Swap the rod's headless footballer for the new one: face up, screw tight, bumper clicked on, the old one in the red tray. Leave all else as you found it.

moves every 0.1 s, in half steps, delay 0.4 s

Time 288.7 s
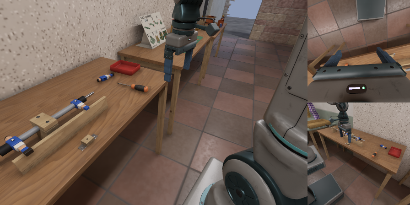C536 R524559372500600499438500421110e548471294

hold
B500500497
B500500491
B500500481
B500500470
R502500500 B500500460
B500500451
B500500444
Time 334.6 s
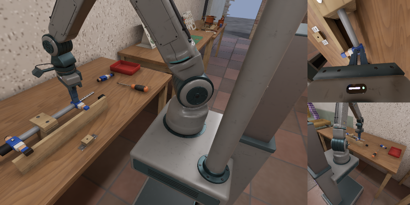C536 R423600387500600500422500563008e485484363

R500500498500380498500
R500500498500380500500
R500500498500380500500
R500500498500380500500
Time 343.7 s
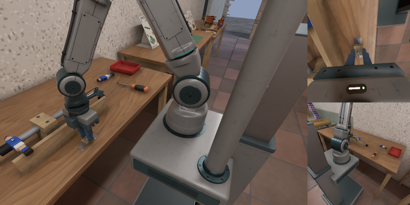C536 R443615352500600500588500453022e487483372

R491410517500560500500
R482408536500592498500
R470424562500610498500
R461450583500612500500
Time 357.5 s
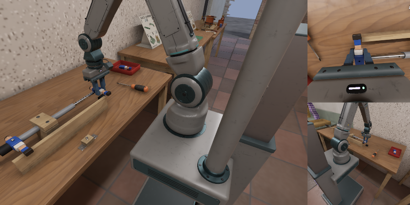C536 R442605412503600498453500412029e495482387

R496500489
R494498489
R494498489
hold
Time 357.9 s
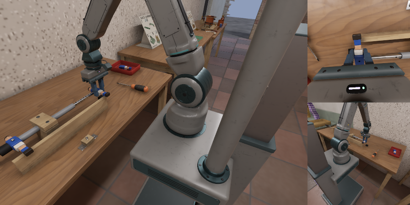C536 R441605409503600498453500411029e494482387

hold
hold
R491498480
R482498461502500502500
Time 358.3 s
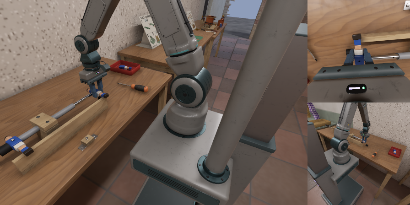C536 R440605408503600498453500412029e493482386

R472498445
R469496439501500504500
R466496434501500506500
R466496434501500506500
R472496445501500504500
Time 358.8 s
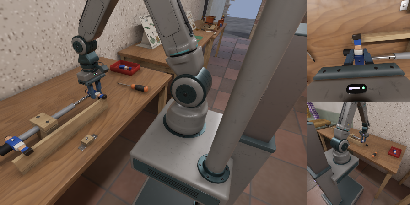C536 R438605404503600499453500412029e493482384

R480496458501500504500
R487496470
R490496476
hold
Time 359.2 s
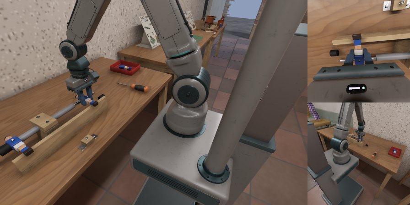C536 R431605390500600500453500412029e489483377

R499496494
R499496494
hold
R500498498500500500500
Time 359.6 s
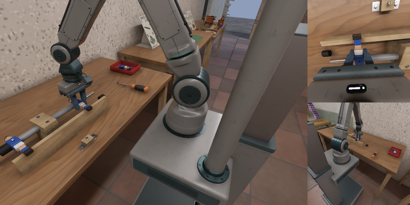C536 R428605385499600502453501412029e488483375

hold
hold
R500498498
R500498500
hold
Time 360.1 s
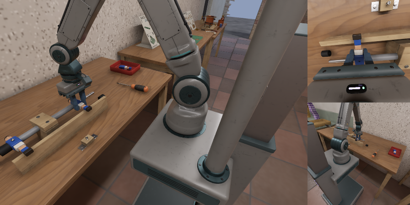C536 R428605385499600502453501412029e488483375

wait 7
R500500500500500500515
hold
hold
hold
hold
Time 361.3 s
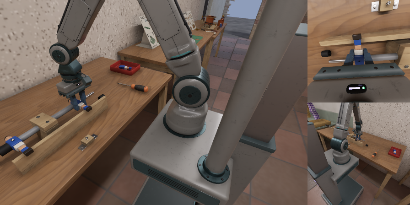C536 R428605385499600502453501412029e488483375

hold
R501470496500490502500
R502442490500476502478
R508430475500444500500
R517440458500412498500
R528464440500394498500
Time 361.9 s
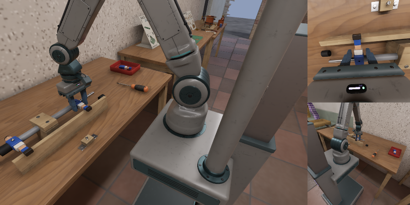C536 R428606385499600502453501412044e488483375

R536488427500390498500
R537502419500390498500
R537506419500392498500
R536518425500400500500
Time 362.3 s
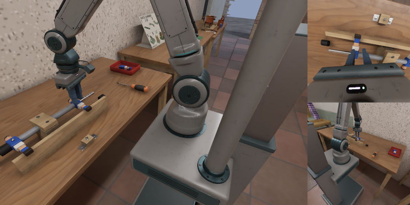C536 R429593380498600501488501401022e497478374

R533534432500412500500
R526558447498446500500
R518574464
R511574481
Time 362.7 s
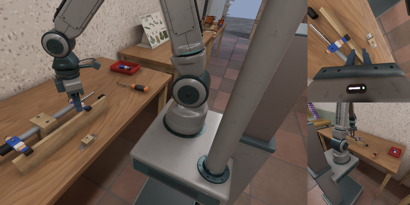C536 R437592364499600500562501422022e503476372

R506564489
R503548496500500500500
R502536500
R502520500
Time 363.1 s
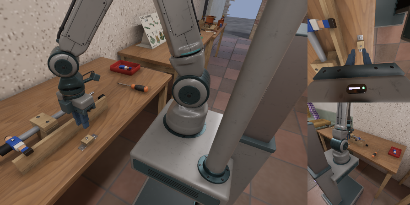C536 R442603353499600500589500454022e497478371

hold
hold
hold
R500500502500500500485
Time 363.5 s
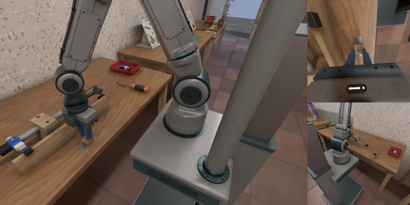C536 R443614352500600500589500454022e488483370

hold
R500500500
hold
R500500500500500500497
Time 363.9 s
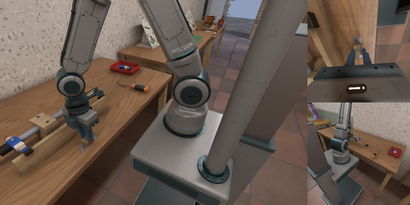C536 R443615351500600500589500453021e487483370

R500500500500500500504
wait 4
R500484500500498500500
R500464502500492500500
R497442504500464500500
R495426507500434500500
R489416521500414500500
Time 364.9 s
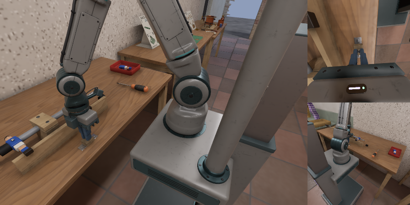C536 R443615351500600500589500454008e487483370

R480414537500404502500
R468432560502398502500
R459456579502396500500
R452482590502398500500
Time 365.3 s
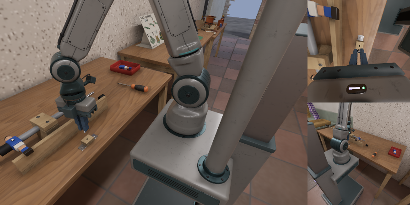C536 R442602353500600500599500484008e495479373

R451496594500398500500e478522561
R453504592500400502500
R456506586502406502500
R466514565502430502500
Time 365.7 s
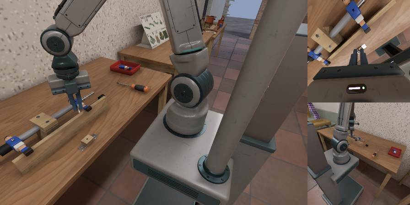C536 R436590366500600500585500553008e503477379

R477520541502458502500
R489514517500480500500
R497506506
hold
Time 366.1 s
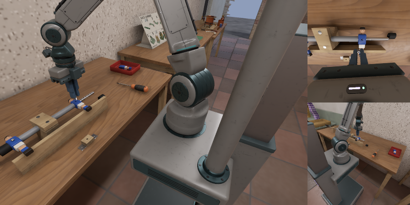C536 R427590384500600500532500595008e499482393

hold
hold
hold
hold
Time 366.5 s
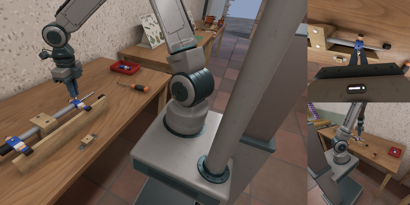C536 R424593388501600500519500598008e496485399

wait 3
R498502502
R496506501
R496508501
R496506501
R494506501
R496506501
R498506500
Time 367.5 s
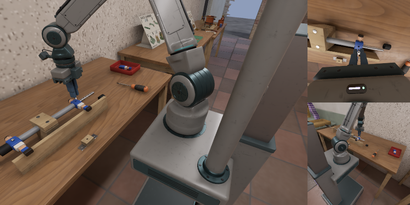C536 R424594388501600500520500598008e496486399

R500506500
R500508500
R500510500
R500510500
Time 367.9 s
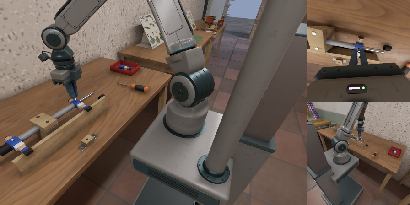C536 R423595388501600500520500598008e494487400

R500512500
R500512500
R502510500
R502508500
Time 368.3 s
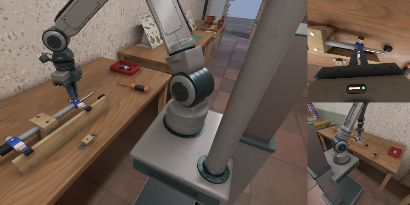C536 R423597388501600500520500598008e493487400

R500506500
hold
R500500500
hold
